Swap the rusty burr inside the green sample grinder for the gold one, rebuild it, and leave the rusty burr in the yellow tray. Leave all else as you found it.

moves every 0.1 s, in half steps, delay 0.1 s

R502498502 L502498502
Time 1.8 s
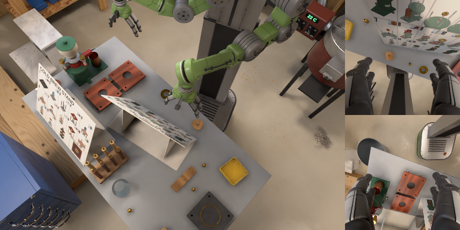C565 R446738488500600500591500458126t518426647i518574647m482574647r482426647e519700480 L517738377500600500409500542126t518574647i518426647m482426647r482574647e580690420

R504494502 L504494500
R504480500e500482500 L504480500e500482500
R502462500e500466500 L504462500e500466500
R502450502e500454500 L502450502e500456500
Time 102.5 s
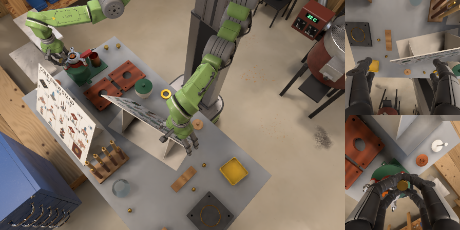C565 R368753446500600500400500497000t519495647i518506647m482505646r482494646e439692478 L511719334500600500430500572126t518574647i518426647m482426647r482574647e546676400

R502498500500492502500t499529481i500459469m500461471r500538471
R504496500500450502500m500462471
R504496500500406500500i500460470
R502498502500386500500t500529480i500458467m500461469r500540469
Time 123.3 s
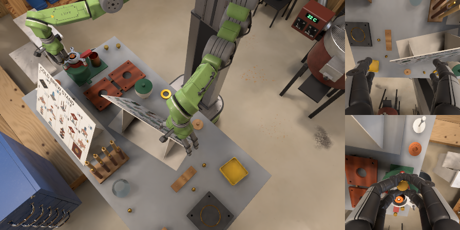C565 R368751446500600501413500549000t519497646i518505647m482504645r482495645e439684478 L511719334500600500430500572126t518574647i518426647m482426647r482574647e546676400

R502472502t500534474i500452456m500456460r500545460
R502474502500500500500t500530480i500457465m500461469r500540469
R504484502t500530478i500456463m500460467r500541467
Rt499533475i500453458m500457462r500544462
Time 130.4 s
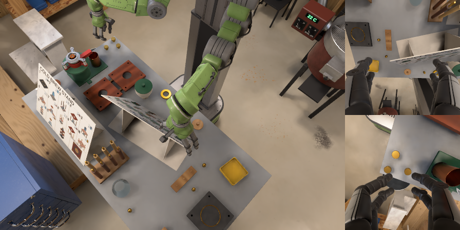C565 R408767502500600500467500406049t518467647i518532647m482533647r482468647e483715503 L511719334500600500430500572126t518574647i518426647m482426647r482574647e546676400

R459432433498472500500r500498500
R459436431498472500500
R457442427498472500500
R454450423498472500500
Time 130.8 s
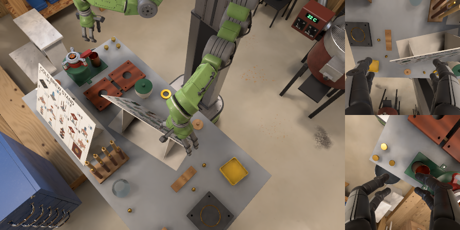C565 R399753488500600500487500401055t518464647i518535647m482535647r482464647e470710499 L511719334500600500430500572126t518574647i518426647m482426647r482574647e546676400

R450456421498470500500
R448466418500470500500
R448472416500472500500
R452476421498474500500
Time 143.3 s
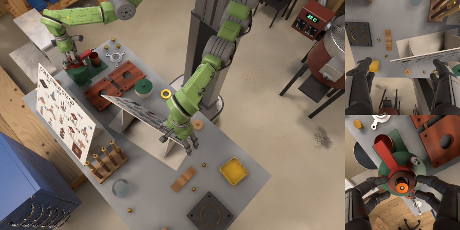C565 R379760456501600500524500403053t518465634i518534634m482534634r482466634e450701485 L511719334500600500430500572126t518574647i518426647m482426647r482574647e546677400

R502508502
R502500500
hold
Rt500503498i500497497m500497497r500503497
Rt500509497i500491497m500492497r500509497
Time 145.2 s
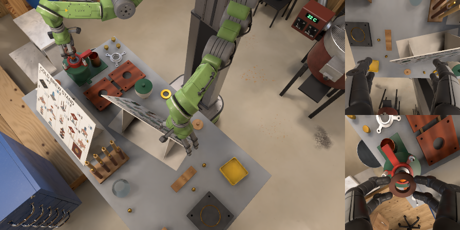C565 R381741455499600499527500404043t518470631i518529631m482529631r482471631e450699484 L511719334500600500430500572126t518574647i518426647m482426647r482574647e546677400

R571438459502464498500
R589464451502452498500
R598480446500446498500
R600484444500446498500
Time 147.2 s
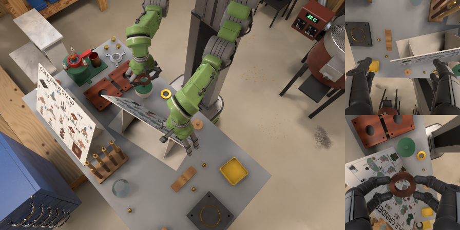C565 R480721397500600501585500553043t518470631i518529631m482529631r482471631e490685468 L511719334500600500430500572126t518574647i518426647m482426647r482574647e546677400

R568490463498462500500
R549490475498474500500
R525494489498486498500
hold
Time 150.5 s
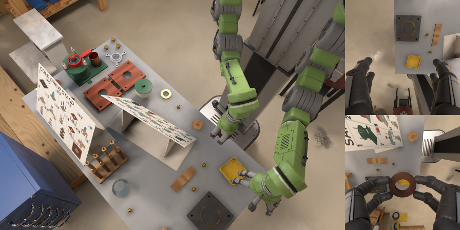C565 R558720337500600500571500570043t518470631i518530631m482529631r482471631e559683410 L578719281500600500430500571126t518574647i518426647m482426647r482574647e612677347

B494545501
B495541500
B496535500
B496529500
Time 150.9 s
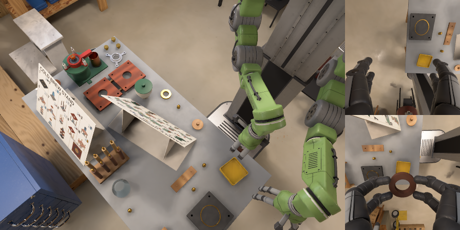C565 R575720324500600500571500570043t518470631i518530631m482529631r482471631e578683396 L595719267500600500430500571126t518574647i518426647m482426647r482574647e631677333

B497522501
B498516500
B499509500
hold
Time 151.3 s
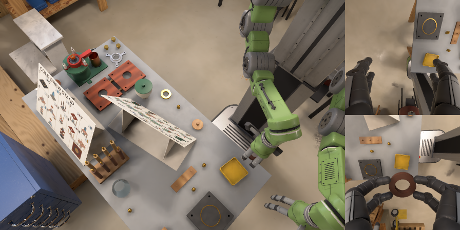C565 R582720318500600500571500570043t518470631i518530631m482529631r482471631e583683391 L602719262500600500430500571126t518574647i518426647m482426647r482574647e636677329

hold
hold
hold
hold
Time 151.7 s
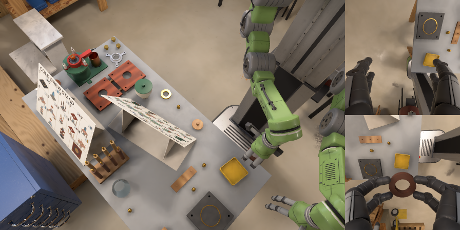C565 R581720318500600500571500570043t518470631i518530631m482529631r482471631e584683391 L602719262500600500430500571126t518574647i518426647m482426647r482574647e637677328

hold
hold
hold
hold
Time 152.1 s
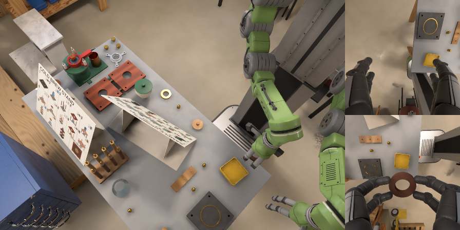C565 R582720318500600500571500570043t518470631i518530631m482529631r482471631e584683391 L603719262500600500430500571126t518574647i518426647m482426647r482574647e637677328

R497520506500502500500
R498548504500504500500e499526508
R498576502500506500500e499536512 Le498498498
R498592502498508500500
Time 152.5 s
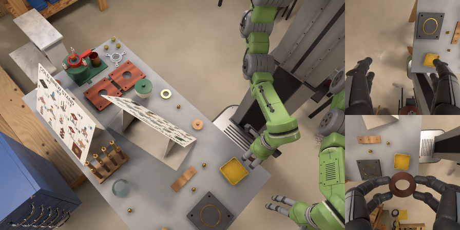C565 R582725318500600501572499569043t518470631i518530631m482529631r482471631e584686391 L602719262500600500430500571126t518574647i518426647m482426647r482574647e637677328

R498604504498508500500
R496606504498510500500
R496608504498510500500
R496606504498508502500
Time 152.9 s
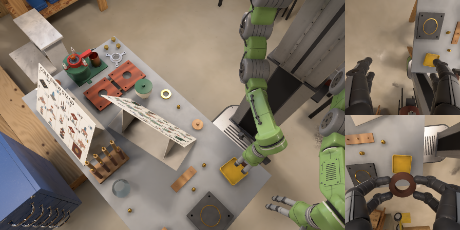C565 R581750318500600501577499564043t518470631i518529631m482529631r482471631e583699394 L602719262500600500430500571126t518574647i518426647m482426647r482574647e637676328

R496602504498508502500
R498594504496508500500
R498576504496506500500
R500554504
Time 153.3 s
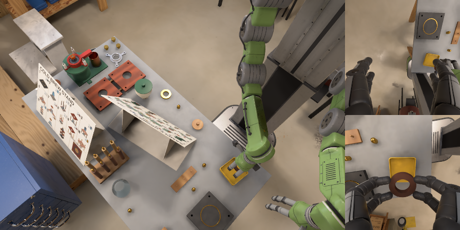C565 R580769318500600501580499560042t518471631i518529631m482529631r482471631e583704395 L602719262500600500430500571126t518574647i518426647m482426647r482574647e637676328

R500534502
R500520504
R500508502
hold
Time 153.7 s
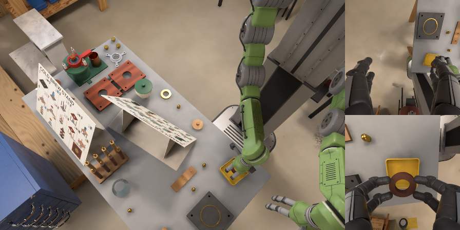C565 R580778318500600500581500559043t518471631i518529631m482529631r482471631e583706395 L602719262500600500430500571126t518574647i518426647m482426647r482574647e637676328

hold
hold
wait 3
R500514502
R500534502
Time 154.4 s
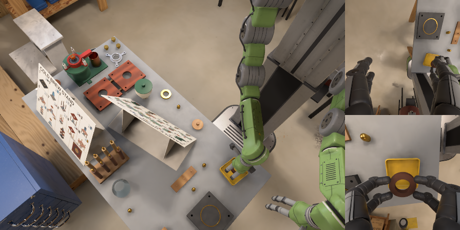C565 R580779318500600500581500559043t518470631i518530631m482529631r482471631e583706395 L602719262500600500430500571126t518574647i518426647m482426647r482574647e637676328

R500546504
R500548504
R500540504
R500528502
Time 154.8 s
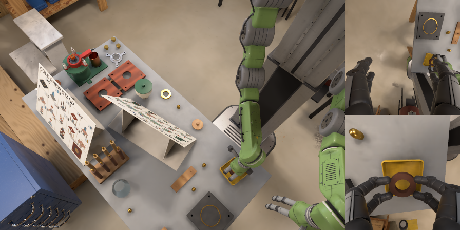C565 R580788318500600500581500559043t518470631i518530631m482529631r482471631e583707393 L602719262500600500430500571126t518574647i518426647m482426647r482574647e637676328

R500520502
R502516504
R502508504
hold
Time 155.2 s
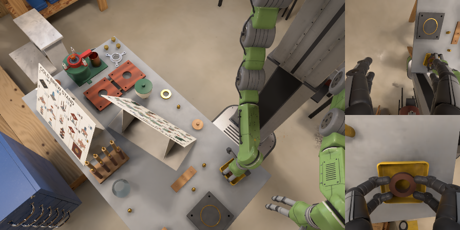C565 R580793318500600500581500559043t518470631i518530631m482529631r482471631e583707392 L602719262500600500430500571126t518574647i518426647m482426647r482574647e637676328

hold
R500498502t500505498i500492498m500493498r500507498
Rt500502499i500497499m500498499r500502499
Rt500499500i500501500m500501500r500499500
R500498502t500498500r500498500
Rt500497500i500503500m500502500r500497500
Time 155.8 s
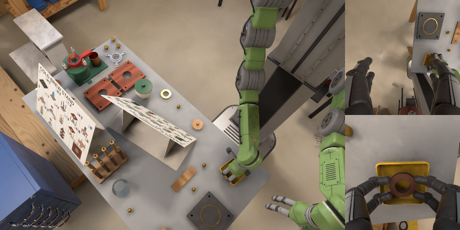C565 R580794318500600500581500559043t518470630i518530631m482529631r482471631e583707392 L602719262500600500430500571126t518574647i518426647m482426647r482574647e637676328

Rt500497501i500503502m500503501r500497501
Rt500497502i500504503m500505503r500496503
Rm500504503
R500496502t500499502
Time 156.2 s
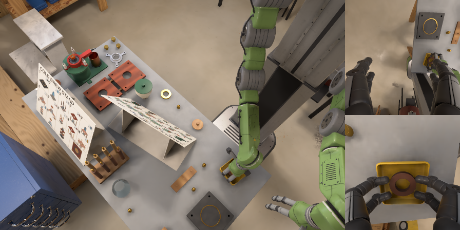C565 R580794318500600500581500559050t518467631i518533632m482532632r482468632e583707392 L602719262500600500430500571126t518574647i518426647m482426647r482574647e637676328

R500476502
R500450502t500499501
R500422504t500499501
R500402504
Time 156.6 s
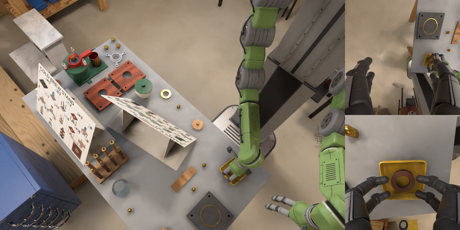C565 R580789318500600499581500559052t518466633i518535634m482535634r482466634e583707394 L602719262500600500430500571126t518574647i518426647m482426647r482574647e637676328

R500390502
R500388502
R498388502
R493390505502502500500
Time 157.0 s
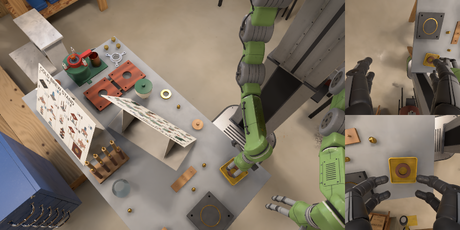C565 R580767318500600499581501559053t518465634i518535634m482535634r482466634e583704397 L602719262500600500430500571126t518574647i518426647m482426647r482574647e637676328

R476398516502510500500
R455412530504518498500
R431430541502526498500
R419446550502532500500
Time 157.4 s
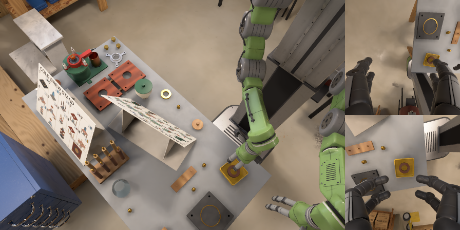C565 R573743322500600499586500551053t518465634i518535634m482535634r482466634e581698399 L602719262500600500430500571126t518574647i518426647m482426647r482574647e637676328

R412454555502536500500
R410458555502536500500
R408460555504534500500
R408460555504534500500
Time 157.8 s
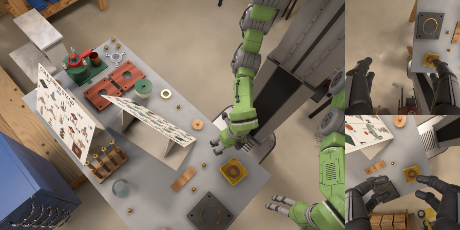C565 R557735332501600498595500531053t518465634i518535634m482535634r482466634e577696404 L602719262500600500430500571126t518574647i518426647m482426647r482574647e637676328

R408464555502536502500
R406470557502536502500
R404478559502536500500
R404484559502534500500
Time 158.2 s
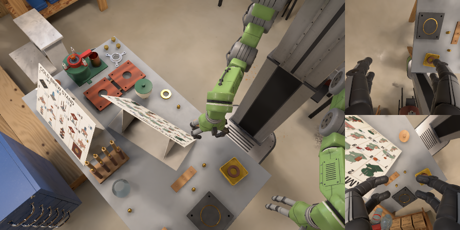C565 R537727343500600499600500506053t518465634i518535634m482535634r482466634e572691407 L602719262500600500430500571126t518574647i518426647m482426647r482574647e637676328

R404486559502534502500
R404488559502534502500
R404490559502536502500
R406490559502536500500
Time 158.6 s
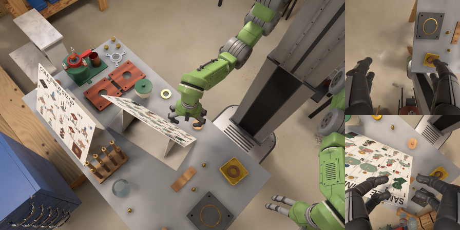C565 R517724355501600499598499480053t518465634i518535634m482535634r482466634e565688409 L602719262500600500430500571126t518574647i518426647m482426647r482574647e637676328

R406488557500534502500
R406488557500534502500
R406490559500534502500
R406490559502534502500
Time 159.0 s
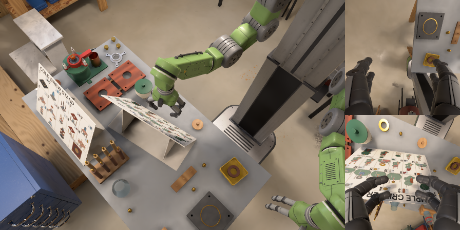C565 R496722367501600499590499456053t518465634i518535634m482535634r482466634e555686409 L602719262500600500430500571126t518574647i518426647m482426647r482574647e637676328

R408488555502534502500
R414488552500532502500
R433492541500524502500
R455494530500516502500
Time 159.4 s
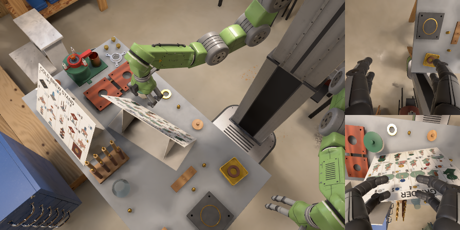C565 R476720379501600500576499435053t518465634i518535634m482535634r482466634e541683410 L602719262500600500430500571126t518574647i518426647m482426647r482574647e637676328

R478494516500508502500
hold
hold
hold
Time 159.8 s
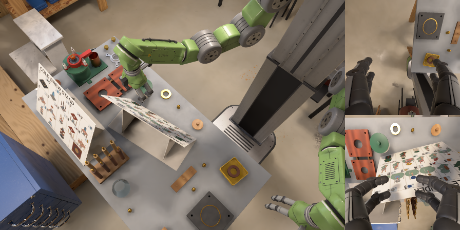C565 R469720383501600500571499429053t518465634i518535634m482535634r482466634e537682411 L602719262500600500430500571126t518574647i518426647m482426647r482574647e637676328

hold
hold
R502500500
hold
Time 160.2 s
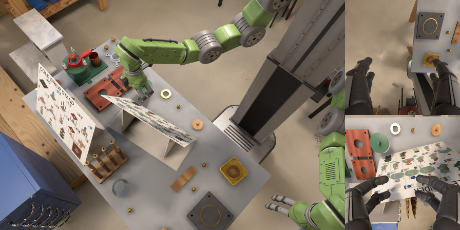C565 R470720383500600500571499429053t518465634i518535634m482535634r482466634e537683411 L602719262500600500430500571126t518574647i518426647m482426647r482574647e637676328

R504498498
hold
hold
R502498502
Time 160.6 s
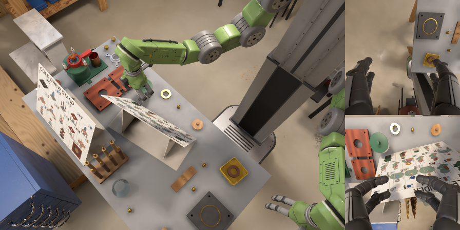C565 R470720382500600500571499429053t518465634i518535634m482535634r482466634e537683411 L602719262500600500430500571126t518574647i518426647m482426647r482574647e637676328

B500498500
B501493500
B502486500
R498500504500502500500 B503478500
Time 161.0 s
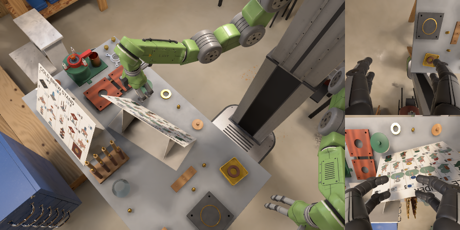C565 R469719383500600500571500430053t518465634i518535634m482535634r482466634e536683412 L601719263500600500430500571126t518574647i518426647m482426647r482574647e636676329

B503470500
B504463500
B505456499
B506451499
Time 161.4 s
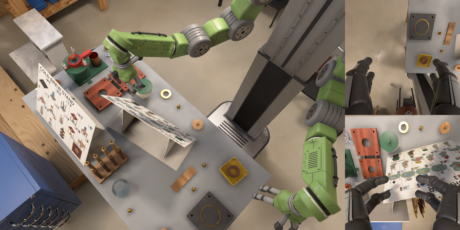C565 R456720394500600500570500429053t518465634i518535634m482535634r482466634e523683422 L588719273500600500430500571126t518574647i518426647m482426647r482574647e623676340

B507447500
B507443500
B507439500
B507437500
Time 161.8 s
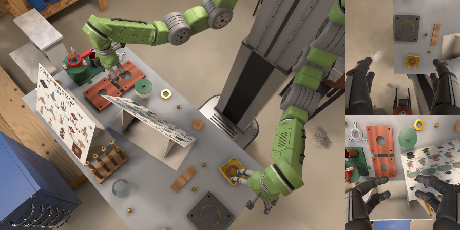C565 R439720407500600500570500429053t518465634i518535634m482535634r482466634e509683433 L571719286500600500430500571126t518574647i518426647m482426647r482574647e609676351

B508435500
B508435499
B508436499
B508438499
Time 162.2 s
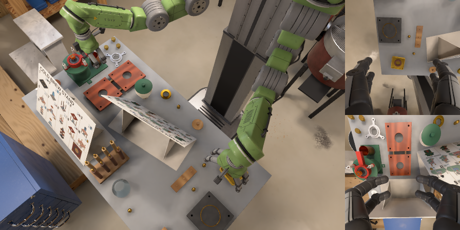C565 R414720427500600500570500429053t518465634i518535634m482535634r482466634e482683455 L546719307500600500430500572126t518574647i518426647m482426647r482574647e582676372

R504498500 B507440500
B507443500
B506448500
B506453500
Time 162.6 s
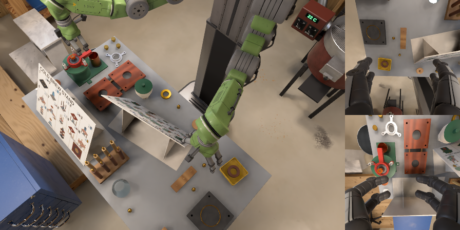C565 R395720443500600500570499429053t518465634i518535634m482535634r482466634e463683471 L527719322500600500430500572126t518574647i518426647m482426647r482574647e562676388

B505459500
B504465499
B503472499
B502479500
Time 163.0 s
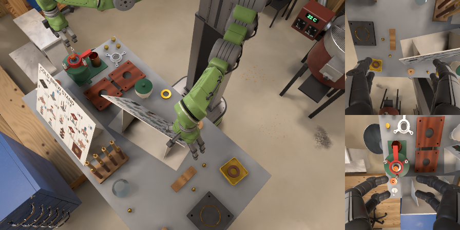C565 R383720453501600500570499429053t518465634i518535634m482535634r482466634e450683481 L514719332500600500430500572126t518574647i518426647m482426647r482574647e550676398

B502487500
hold
hold
hold
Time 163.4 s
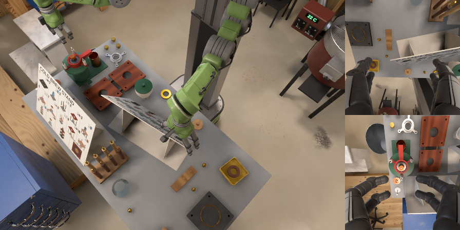C565 R380720455500600500570499429053t518465634i518535634m482535634r482466634e448683483 L512719334500600500430500572126t518574647i518426647m482426647r482574647e547676400

R527504495 B500500500
R549516491
R576528488
R594532481
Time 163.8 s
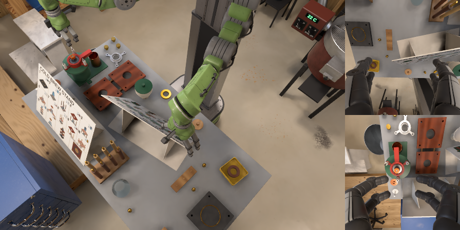C565 R390723452500600500570500429053t518465634i518535634m482535634r482466634e456687484 L512719334500600500430500572126t518574647i518426647m482426647r482574647e547676400

R605536477
R607536475
R609538473
R607538475
